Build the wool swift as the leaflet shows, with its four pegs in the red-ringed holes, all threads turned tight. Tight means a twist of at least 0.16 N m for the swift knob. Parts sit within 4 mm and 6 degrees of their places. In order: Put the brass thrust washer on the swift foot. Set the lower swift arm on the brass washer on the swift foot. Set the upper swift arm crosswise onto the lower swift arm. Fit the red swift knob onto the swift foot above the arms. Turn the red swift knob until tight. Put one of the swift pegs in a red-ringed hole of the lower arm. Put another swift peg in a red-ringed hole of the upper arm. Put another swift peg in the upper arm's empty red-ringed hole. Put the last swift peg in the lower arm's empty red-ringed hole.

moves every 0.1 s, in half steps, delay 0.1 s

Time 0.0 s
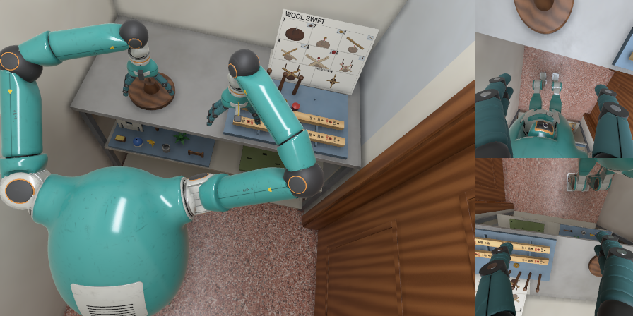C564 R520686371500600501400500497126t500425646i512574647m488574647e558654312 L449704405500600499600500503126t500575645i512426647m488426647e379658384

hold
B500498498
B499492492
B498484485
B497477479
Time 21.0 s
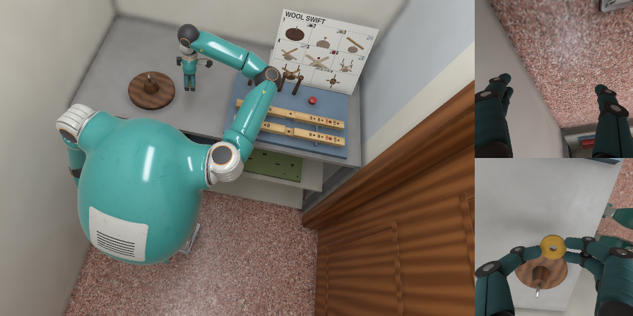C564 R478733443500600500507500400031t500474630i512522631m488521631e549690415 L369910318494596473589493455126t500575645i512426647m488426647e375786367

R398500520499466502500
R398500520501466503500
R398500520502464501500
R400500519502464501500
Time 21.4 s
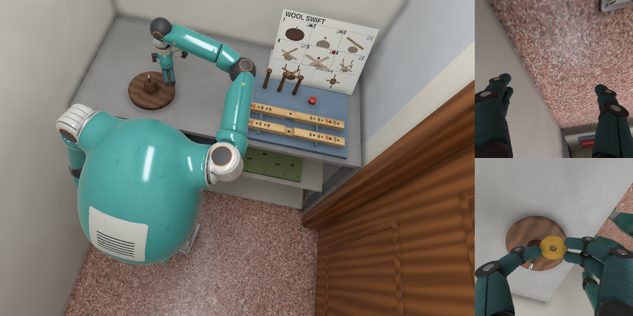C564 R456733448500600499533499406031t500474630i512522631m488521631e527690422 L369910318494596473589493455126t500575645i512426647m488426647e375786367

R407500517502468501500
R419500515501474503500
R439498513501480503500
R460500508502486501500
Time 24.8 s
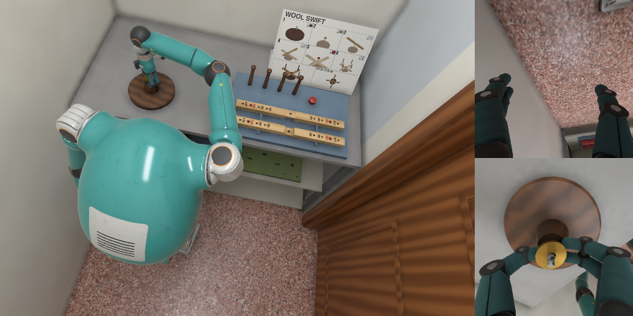C564 R438750454499600499557500418026t500478630i512521632m488521632e506698423 L369910318494596473589493455126t500575645i512426647m488426647e375786367

R500490500t500488504i500511504m500511504
R500480500t500495501
R500464500t500499500
R500452500i500501500
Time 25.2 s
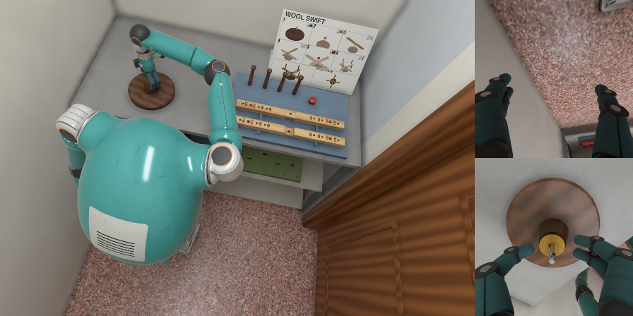C564 R438748455499600499557500418058t500462637i512537639m488537639e506697423 L369910318494596473589493455126t500575645i512426647m488426647e375786367

R500444500
R500444500t500499501
R502466501
hold
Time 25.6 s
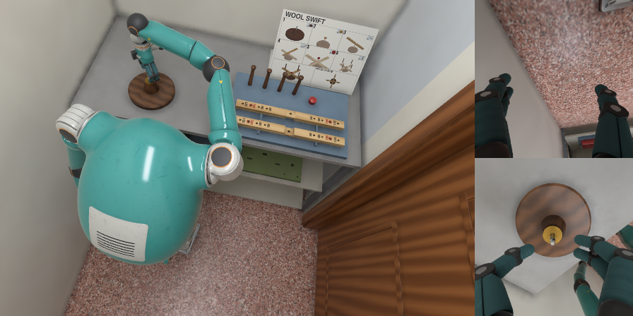C564 R438736454499600499557500418059t500462637i512538639m488537639e504690422 L369910318494596473589493455126t500575645i512426647m488426647e375786367

R500500500
hold
Rm500501500
Rt500495503i500505503m500506503
Rt500483508i500516508m500517508
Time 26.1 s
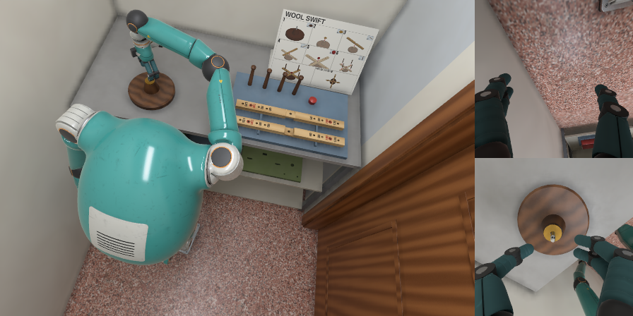C564 R438735455499600499557500418060t500461638i512538639m488538639e504689422 L369910317494596473589493455126t500575645i512426647m488426647e375786367

Rt500474508i500527508m500527508
Rt500474505i500524505m500524505
Ri500519500m500519500
Rt500492500i500510499
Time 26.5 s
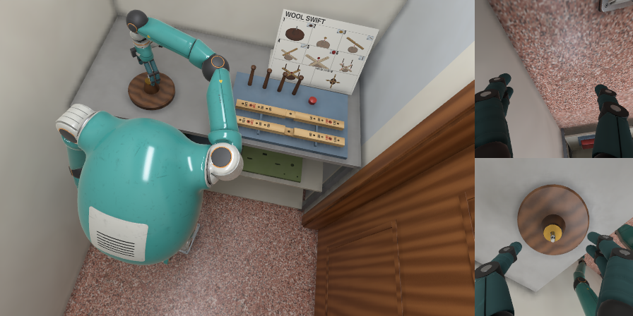C564 R438735455499600499557500418112t500435647i512564647m488564648e504689422 L369910318494596473589493455126t500575645i512426647m488426647e375786367

Rt500495499
hold
R503498499t500503499i500495500m500496500
R517484494500502500500t500512499i500487500m500488500
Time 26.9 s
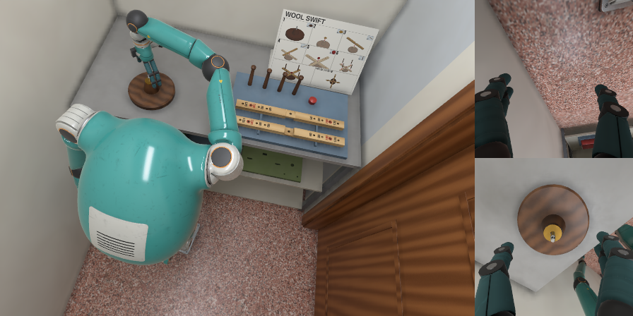C564 R438735455499600499557500418126t500426646i512574646m488574646e504689422 L369910318494596473589493455126t500575645i512426647m488426647e375786367

R537470489500508500500t500511500i500488500m500488500
R564472480500512500500t500510500i500489500m500489500
R586482472500514500500t500507500i500488500m500489500
R599490466500516500500t500506500i500488500m500489500e608478487
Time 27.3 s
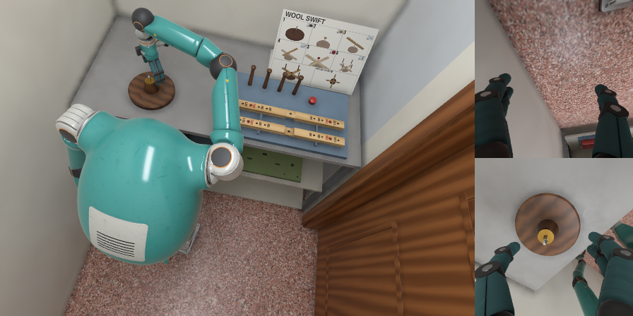C564 R445730452499600500553500415105t500438646i512560647m488560647e513687422 L369910318494596474589493455126t500575645i512426647m488426647e375786367

R602496465498516499500t500505500i500488500m500489500e609478479
R603498463498516499500t500506500i500488500m500489500e605488473
R604500466498516499500t500507500i500495500m500490500e601500469
R604500466498516499500t500509500i500495500m500495500
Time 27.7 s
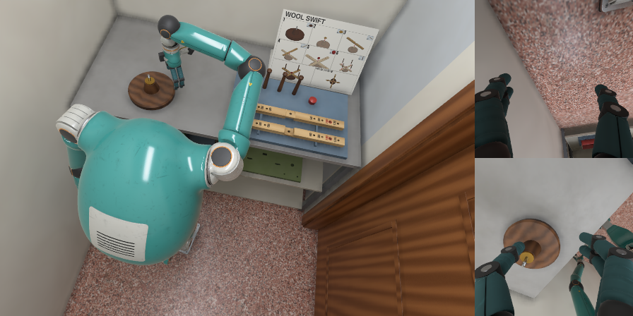C564 R467728445498600501542501409084t500445646i512545647m488547647e537684418 L369910318494596474589493455126t500575645i512426647m488426647e375787367

R604500466498516499500t500509500m500496500
R604500466498516499500t500505500i500499500m500500499
R602500465499516497500t500505499i500493499m500492499
R601502467499518497500t500500499i500499500m500499500
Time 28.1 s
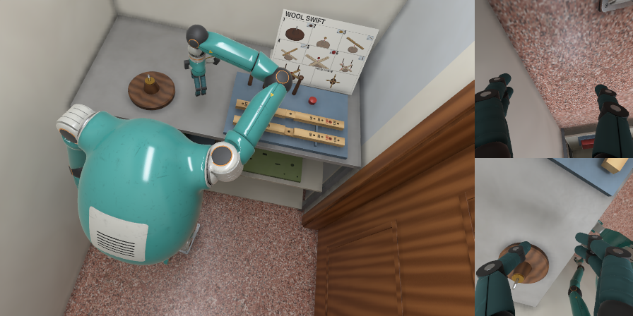C564 R490728437498600501531501405069t500455646i512541647m488541647e559685408 L369910318494596473589493455126t500575645i512426647m488426647e375787368

R601500467498516499500t500504499i500496500m500496500
R601500467498516499500t500502500i500502500m500502500
R601502467498516499500m500502500e567496412
R601504467498516499500i500502500
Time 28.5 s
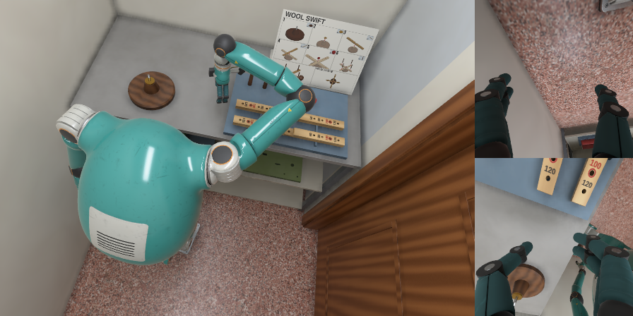C564 R513729430499600501518501402063t500458645i512538646m488538646e576686393 L369910318494596473589493455126t500575645i512426647m488426647e375787368

R601506467498516499500
R601512467499516497500
R601516467501516498500
R599522468501516498500
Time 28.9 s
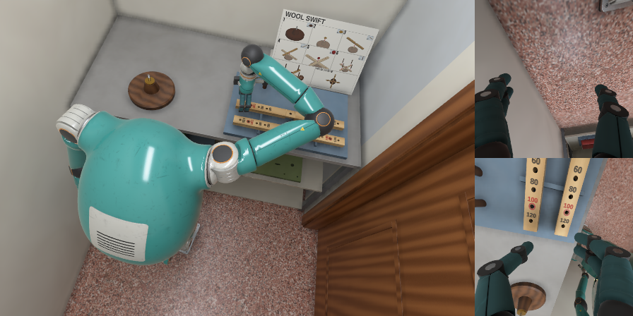C564 R536730422499600500506500400064t500459645i512540646m488540646e589686371 L369910318494596474589493455126t500575645i512426647m488426647e375787368

R599528468498516499500
R596536469498516499500
R593540470500516500500
R584538473501516498500
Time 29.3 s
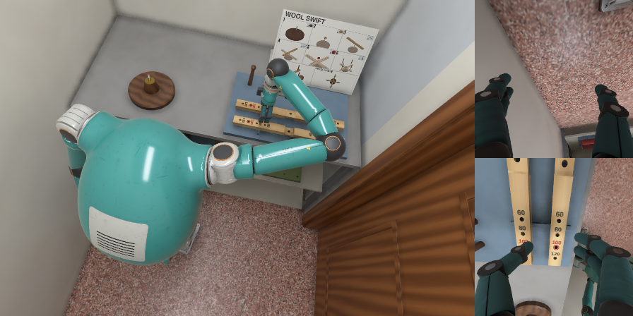C564 R558736415500600500494500400064t500459645i512540646m488540646e593686350 L369910318494596474589493455126t500575645i512426647m488426647e375787368

R574534476501514498500
R556526483500510500500
R537518489500506500500
R517508494
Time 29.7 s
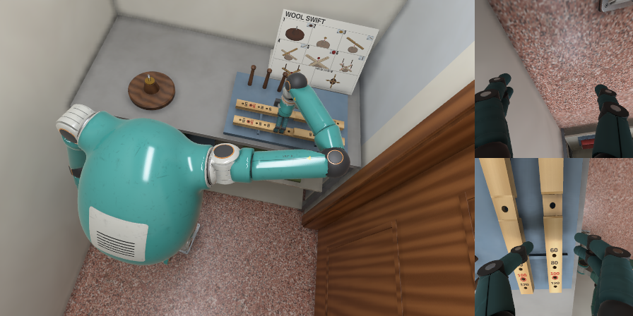C564 R574744410500600500484500401064t500459645i512540646m488540646e593684338 L369910317494596474589493455126t500575645i512426647m488426647e375787368

R505502498
hold
R500500500
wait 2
R499518502500502500500t500505500i500495500m500495500
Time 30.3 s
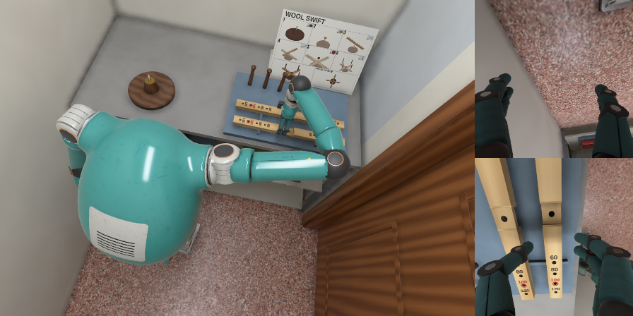C564 R576745409500600500483500401064t500459645i512540646m488540646e593684336 L369910318494596473589493455126t500575645i512426647m488426647e375787368

R501536503
R502540501t500505500i500495500m500495500
R502534501t500505500i500495500m500495500
R500530500t500505500i500495500m500495500
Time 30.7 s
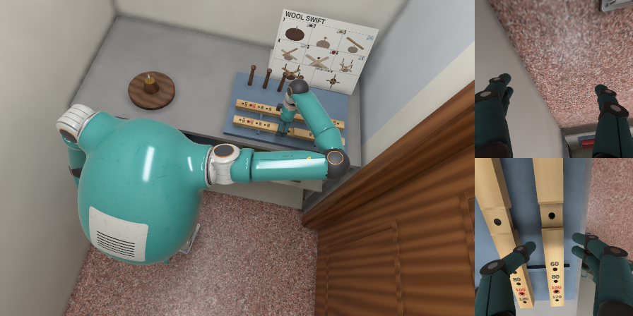C564 R577751409500600500482500402055t500463645i512535646m488536646e593685337 L369910318494596473589493455126t500575645i512426647m488426647e375787368

R500524500t500505500i500495500m500495500
R500514500t500505500i500495500m500495500
Rt500505500i500495500m500495500
Rt500505500i500495500m500495500
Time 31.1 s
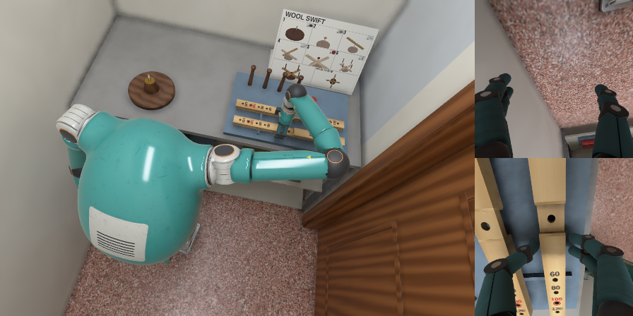C564 R577756409500600500482500402044t500469645i512530647m488530646e593686338 L369910318494596473589493455126t500575645i512426647m488426647e375787368

Rt500505500i500495500m500495500
Rt500505500i500495500m500495500
Rt500499500i500495500m500495500
Rt500505498i500496499m500497499
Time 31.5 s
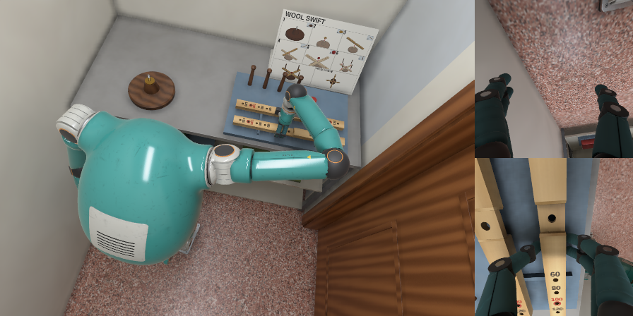C564 R577756409500600500482500402034t500474646i512524647m488524647e593686338 L369910318494596473589493455126t500575645i512426647m488426647e375787368

R500496500t500518494i500488496m500488496
R500482500t500530488i500480493m500480493
R500464500t500532485i500477491m500477491
R500454500i500476490m500476491
R502454501i500475490
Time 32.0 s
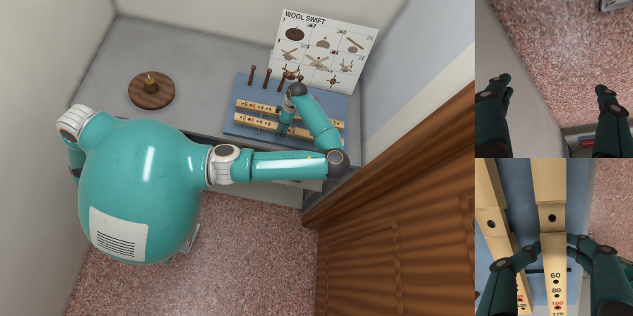C564 R576752409500600500482500402030t500476645i512523647m488523646e593685337 L369910318494596473589493455126t500575645i512426647m488426647e375787368

R500470500499500497500t500530486
hold
hold
hold
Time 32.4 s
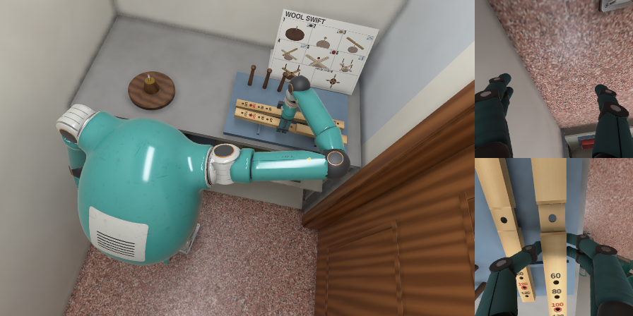C564 R576746409501600500482500402029t500477645i512523647m488523646e593684337 L369910318494596473589493455126t500575645i512426647m488426647e375787368

R478488506
R454476512
R433464517
R421458520e501504558
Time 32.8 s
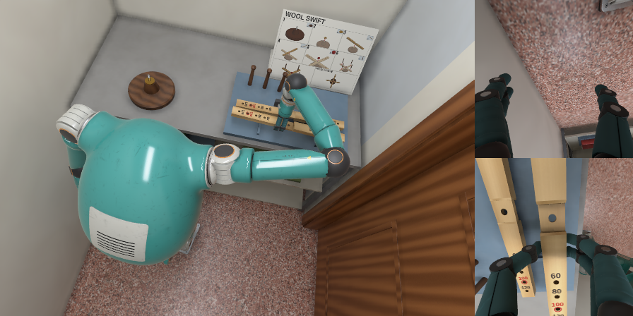C564 R572744411501600500482500402029t500477645i512523647m488523646e593685340 L369910318494596473589493455126t500575645i512426647m488426647e375787368

R411456523499500497500
R406456525
R404462526
R402468526
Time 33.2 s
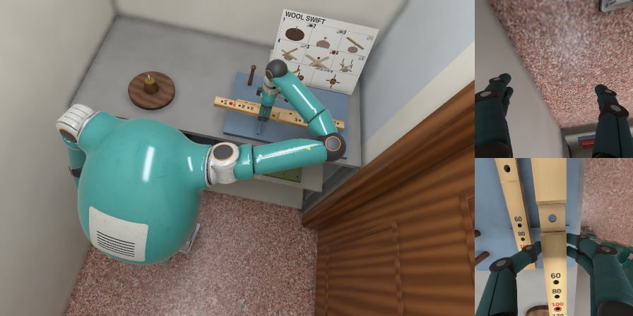C564 R553734416502600499482500402029t500477645i512523647m488523646e593686355 L369910318494596473589493455126t500575645i512426647m488426647e375787367

R400474525
R400478525499500497500e460492600
R399484527e450488600
R399490527e443492596
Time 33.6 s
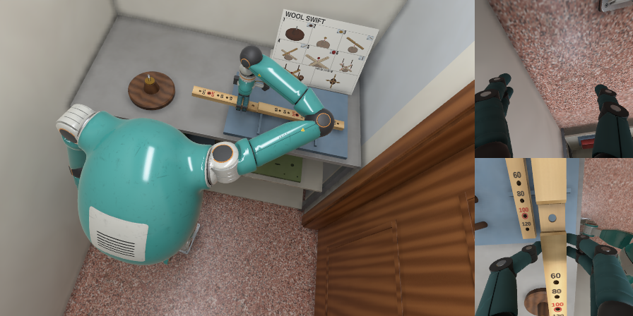C564 R531729421502600499482499402029t500477645i512523647m488523646e586687377 L369909317494596473589493455126t500575645i512426647m488426647e375787368

R399494527e437492589
R397498526
R397498526501500498500
R397498526
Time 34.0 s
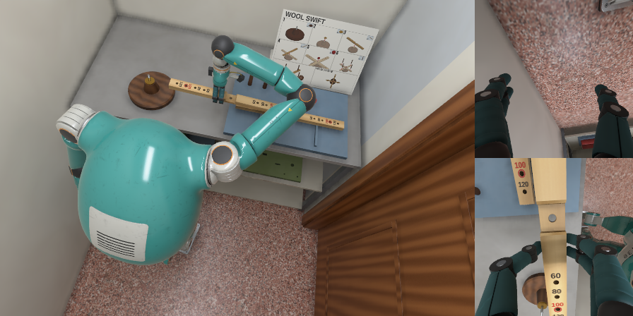C564 R505727428503600499482499402029t500477645i512523647m488523646e568684401 L369910318494596473589493455126t500575645i512426647m488426647e375787368

R396498528
R396500528
R397500526
R397498526
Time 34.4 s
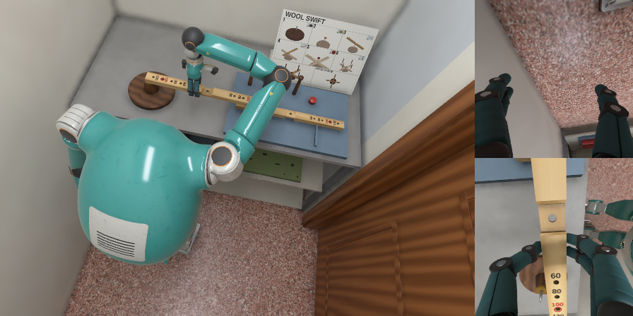C564 R485727433504600498482499402029t500477645i512523647m488523646e552683412 L369910318494596473589493455126t500575645i512426647m488426647e375787368

R397498526501500498500
R396498528
R396498528
R396498528
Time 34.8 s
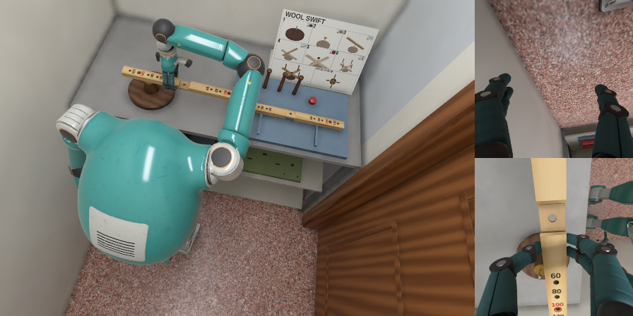C564 R462727439505600498482499402029t500477645i512523647m488523646e530682420 L369910318494596473589493455126t500575645i512426647m488426647e375787368

R397500526
R399504527
R408508526501500498500
R423514521
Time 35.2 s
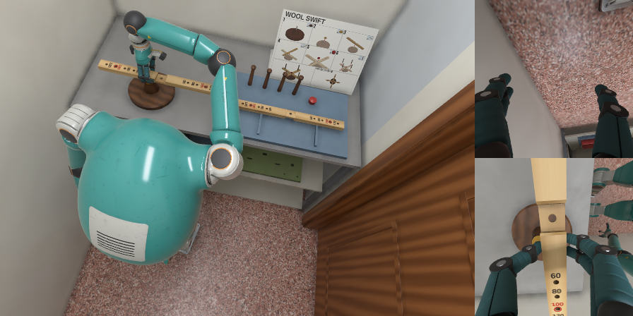C564 R440728445505600498482499402029t500477645i512523647m488523646e506681421 L369910318494596473589493455126t500575645i512426647m488426647e375787368

R453522511
R483528506
R499522502
R502510501
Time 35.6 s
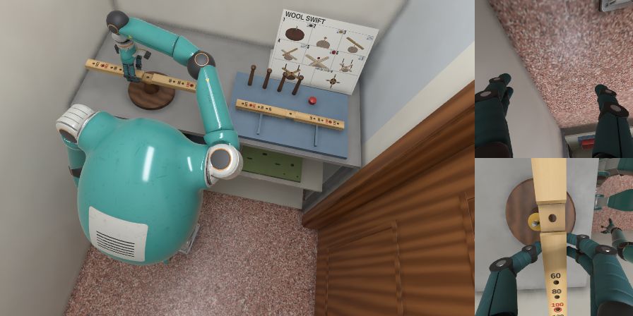C564 R428733448506600498482499402029t500477645i512523647m488523646e493684419 L369910318494596473589493455126t500575645i512426647m488426647e375787368

R500502500
hold
hold
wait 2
R497500518
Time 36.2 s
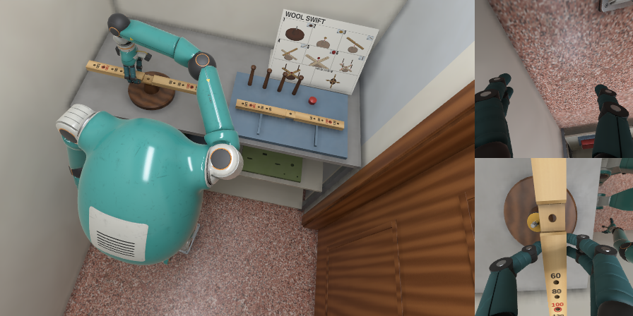C564 R428734448506600498482499402029t500477645i512523647m488523646e493685419 L369910318494596473589493455126t500575645i512426647m488426647e375787368

R494500536501500498500
R492500542500500496500
R492502536
R494506521
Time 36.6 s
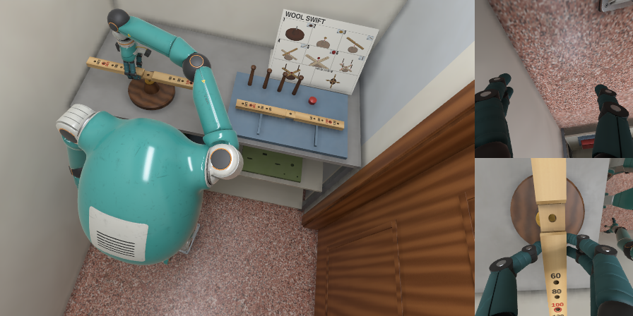C564 R428735454507600498482499402029t500477645i512523647m488523646e487685417 L369910318494596473589493455126t500575645i512426647m488426647e375787368

R498508510
R499510502t500529487i500474489
R500510500
R500512500
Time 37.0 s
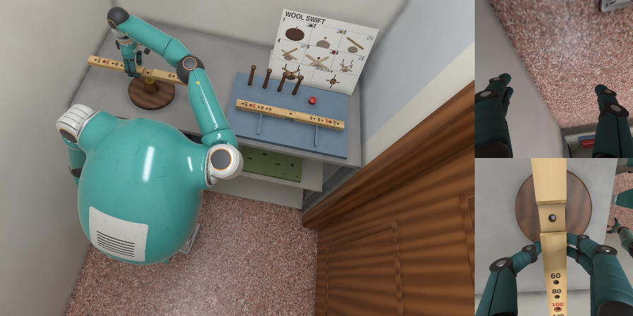C564 R427737457507600498482499402029t500477645i512523646m488523646e484687416 L369910318494596473589493455126t500575645i512426647m488426647e375787368

R500516500
R501522498
R501526498
R500528500
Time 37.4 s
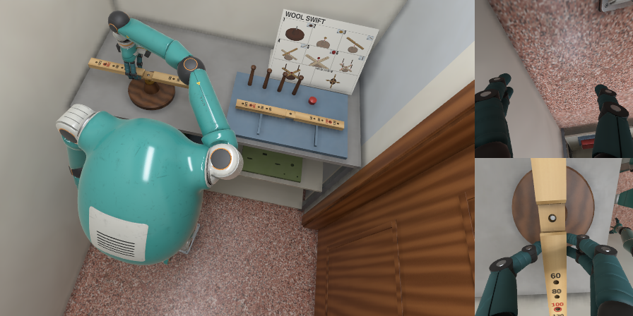C564 R427740457507600498482499402029t500477645i512523646m488523646e485689417 L369910318494596473589493455126t500575645i512426647m488426647e375787368

R500524500
R500514500
hold
hold
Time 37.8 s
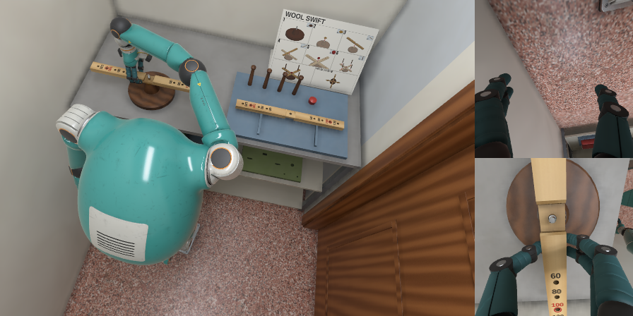C564 R427745457507600498481499402029t500477645i512523646m488523646e485691418 L369910318494596473589493455126t500575645i512426647m488426647e375787368

hold
R500500500t500516495i500486496m500487497
Rt500499500i500499500m500499500
Rt500499500i500501500m500501500
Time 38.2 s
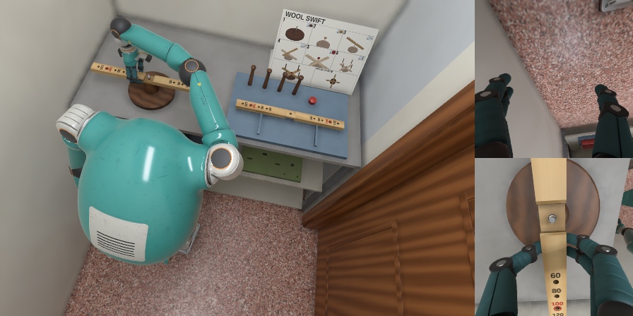C564 R427746457507600498481499402030t500476645i512523647m488524646e485691418 L369910318494596473589493455126t500575645i512426647m488426647e375787368

Rt500498500i500503500m500503500
Rt500498500i500504500m500504500
Rt500493500i500508500m500508500
R501494498t500485500i500514500m500513500
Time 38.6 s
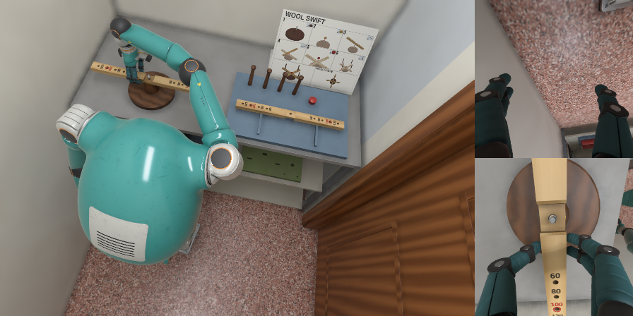C564 R427745457508600498481499402037t500473645i512527647m488527647e485691418 L369910318494596473589493455126t500575645i512426647m488426647e375787368

R500486500t500488500
R500476500t500492500
R501466498
R507448498m500502500
